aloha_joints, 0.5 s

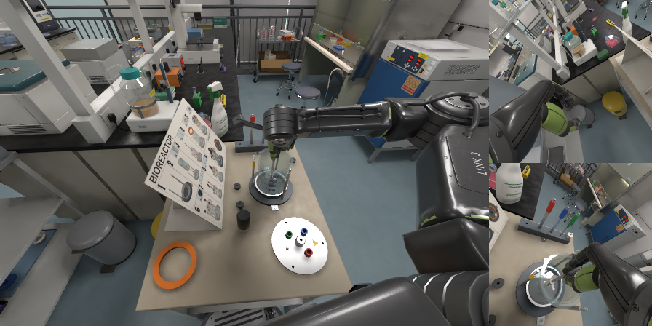R joints 100 47 -102 119 56 -95 107, 485 -225 179, 3 -3 -100, 81 -58 4, 0, tips 15 38 124, 24 51 125, 6 51 125, -9 41 59, -21 41 54. L joints 94 69 -42 102 82 -109 27, 424 387 425, 0 1 -100, -100 0 0, 32, tips 15 -23 124, 21 -71 125, 4 -70 125, -12 -71 121, -27 -72 109. Torso joints 463. Base. Head -15 46. Camera 101 -20 583, 67 -18 -72, -26 -97 0
[1.647, 1.200, -0.741, 1.787, 1.423, -1.895, 0.469, 0.33, 0.015, -0.023, 0.124, 0.021, -0.071, 0.125, 0.004, -0.070, 0.125, -0.012, -0.071, 0.121, -0.027, -0.072, 0.109, 1.744, 0.828, -1.777, 2.072, 0.979, -1.650, 1.868, 0.00, 0.015, 0.038, 0.124, 0.024, 0.051, 0.125, 0.006, 0.051, 0.125, -0.009, 0.041, 0.059, -0.021, 0.041, 0.054, 0.463, 0.000, 0.000, 0.000, -0.260, 0.803]

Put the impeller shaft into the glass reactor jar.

[1.646, 1.198, -0.742, 1.785, 1.422, -1.894, 0.468, 0.33, 0.016, -0.024, 0.124, 0.021, -0.071, 0.125, 0.004, -0.070, 0.125, -0.012, -0.071, 0.121, -0.027, -0.073, 0.109, 1.721, 0.821, -1.790, 2.076, 0.945, -1.648, 1.889, 0.00, 0.015, 0.044, 0.122, 0.023, 0.048, 0.124, 0.006, 0.049, 0.123, -0.010, 0.041, 0.059, -0.021, 0.040, 0.054, 0.463, 0.000, 0.000, 0.000, -0.257, 0.803]
